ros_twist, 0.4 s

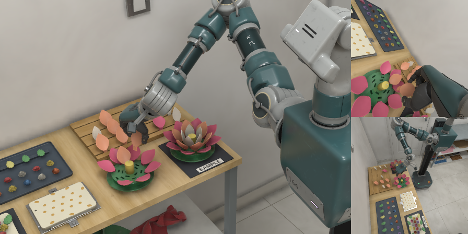R 314 -503 123, -13 -16 -98, 51 -85 7, 24, tips 14 20 124, 15 72 125, 7 45 64, -10 42 57, -21 41 52. Base. Camera 659 681 1035, -30 -76 -57, -91 40 -5

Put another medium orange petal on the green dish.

twist: {linear: {x: -0.006, y: -0.007, z: -0.084}, angular: {x: 0.08, y: -0.02, z: -0.04}}
gripper: {position: 0.009}
thumb: {thumb_x: 0.000, thumb_y: 0.000, thumb_z: 0.000}
index: {index_x: 0.000, index_y: 0.000, index_z: 0.000}
middle: {middle_x: 0.000, middle_y: 0.000, middle_z: 0.000}
ring: {ring_x: 0.000, ring_y: 0.000, ring_z: 0.000}
little: {little_x: 0.000, little_y: 0.000, little_z: 0.000}
cmd_vel: {linear: {x: 0.000, y: 0.000}, angular: {z: 0.000}}
